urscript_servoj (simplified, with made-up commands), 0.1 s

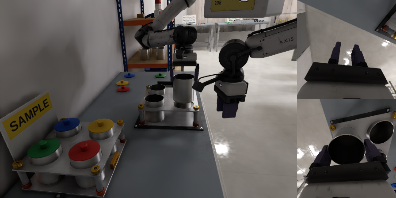R joints 48 22 -80 116 42 -89 42, 383 4 204, 18 17 -97, 70 -72 0, 88. L joints 69 50 -100 105 69 -70 26, 459 252 178, 0 0 -100, -56 -83 0, 32. Torso joints 537. Base. Camera 951 528 471, -53 -74 -42, -79 60 -5
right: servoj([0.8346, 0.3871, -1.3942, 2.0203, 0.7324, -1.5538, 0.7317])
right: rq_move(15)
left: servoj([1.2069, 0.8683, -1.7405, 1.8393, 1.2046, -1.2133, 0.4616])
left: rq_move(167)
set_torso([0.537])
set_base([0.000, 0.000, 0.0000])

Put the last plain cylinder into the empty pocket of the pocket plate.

right: servoj([0.8352, 0.3855, -1.3942, 2.0184, 0.7352, -1.5570, 0.7313])
right: rq_move(49)
left: servoj([1.2070, 0.8679, -1.7404, 1.8384, 1.2047, -1.2131, 0.4611])
set_base([0.000, 0.000, -0.0001])
